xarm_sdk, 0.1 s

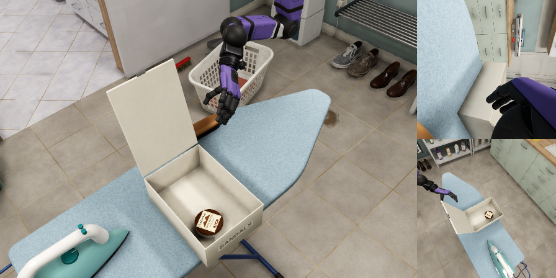R 458 115 1000, 72 -15 -67, 21 98 0, 89, tips 15 -5 122, 22 99 120, 4 99 123, -13 99 120, -28 98 100. Base. Camera 993 761 1805, -41 -53 -74, -75 66 -5
arm.set_servo_cartesian([457.9, 114.6, 1000.0, -179.8, 47.7, 168.2])
arm.set_gripper_position(813)
arm.move_thumb(14.8, -4.9, 121.5)
arm.move_index(21.5, 99.0, 120.1)
arm.move_middle(3.9, 99.3, 123.2)
arm.move_ring(-12.5, 99.5, 119.8)
arm.move_little(-27.7, 97.6, 100.5)
base.move(0.0, 0.0, 0.0)

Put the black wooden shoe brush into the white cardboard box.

arm.set_servo_cartesian([457.8, 115.3, 1000.0, -179.9, 47.7, 168.2])
arm.set_gripper_position(819)
arm.move_thumb(14.9, -4.9, 121.5)
arm.move_middle(3.9, 100.1, 123.2)
arm.move_ring(-12.5, 99.2, 119.7)
arm.move_little(-27.5, 97.0, 100.7)
base.move(-0.2, -29.6, 0.0)
